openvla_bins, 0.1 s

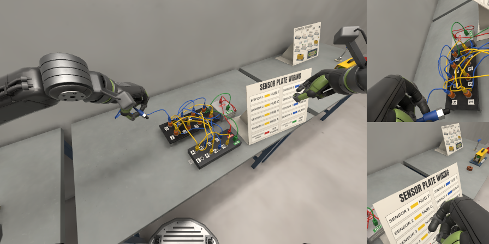R 357 -87 449, -36 37 85, 64 -57 52, 13, tips 18 27 106, 18 67 108, 6 43 75, -10 40 66, -21 39 59. L -140 -27 451, 0 60 80, -45 71 -54, 2, tips 18 -34 106, 19 -57 108, 7 -45 63, -10 -43 55, -22 -42 50. Base. Head 0 48. Camera 617, 0 -67 -74

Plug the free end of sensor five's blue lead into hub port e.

128 128 128 128 128 128 35 128 128 128 128 128 128 128 128 128 128 128 128 128 128 128 137 132 132 137 128 139 0 128 128 128 128 128 128 128 128 128 128 128 128 128 128 128 128 128 128 128 128
